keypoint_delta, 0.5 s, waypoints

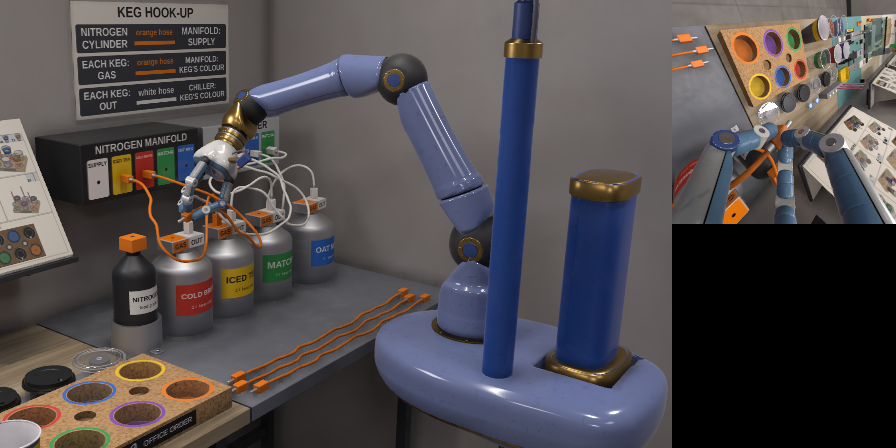R -273 384 1523, -42 73 -53, -87 -49 2, 7, tips 0 -17 147, 4 3 141, -10 8 145. Base. Camera 702, 1 26 97, 100 -2 0

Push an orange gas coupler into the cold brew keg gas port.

R465455505491526566506531550t499518490i493496495m514482488 B500500500
